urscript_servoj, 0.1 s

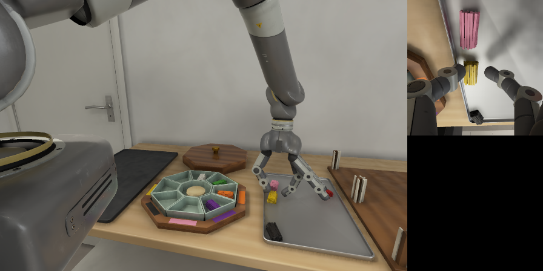R joints 51 54 4 86 -22 54 57, 443 -444 858, -11 5 -99, -41 -91 -1, 29, tips 0 -27 176, 30 125 157, 0 25 178, -30 125 157. Torso joints 833. Base. Camera -155 -222 1193, 96 -1 -27, -2 -100 -2
servoj([0.8862, 0.9509, 0.0677, 1.5046, -0.3846, 0.9373, 0.9992])
rq_move(207)
set_thumb([0.000, -0.027, 0.176])
set_index([0.030, 0.125, 0.157])
set_middle([0.000, 0.025, 0.178])
set_ring([-0.030, 0.125, 0.157])
set_torso([0.833])
set_base([0.000, 0.000, 0.0000])

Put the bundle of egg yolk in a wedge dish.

servoj([0.9042, 0.9545, 0.0692, 1.4935, -0.3818, 0.9480, 1.0348])
rq_move(206)
set_ring([-0.030, 0.124, 0.158])
set_torso([0.832])
set_base([0.000, 0.000, 0.0004])
